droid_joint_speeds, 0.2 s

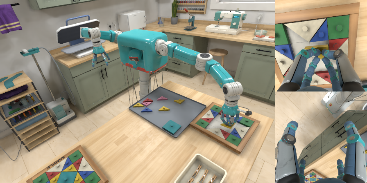R joints 105 35 -69 89 109 -98 -11, 417 -40 297, 0 0 -100, 0 100 0, 126, tips 0 -73 123, 72 0 123, 0 72 123, -72 0 123. L joints 4 86 -7 41 -94 77 -12, 238 857 71, 3 15 -99, 82 56 11, 10, tips 0 11 122, 11 0 122, 0 -12 123, -12 0 122. Torso joints 515. Base. Camera 1013 978 766, -56 -61 -56, -69 72 -10

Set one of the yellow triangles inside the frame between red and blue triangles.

[0.00, 0.00, 0.00, 0.00, 0.00, 0.00, 0.00, 0.00, 0.000, 0.000, 0.000, 0.000, 0.000, 0.000, 0.000, 0.000, 0.000, 0.000, 0.000, 0.000, 0.08, -0.05, -0.05, -0.05, -0.05, -0.02, 0.01, 1.00, 0.000, 0.015, 0.009, 0.021, -0.003, 0.011, 0.000, -0.023, 0.014, -0.020, -0.003, 0.010, 0.000, 0.000, 0.000, 0.00]
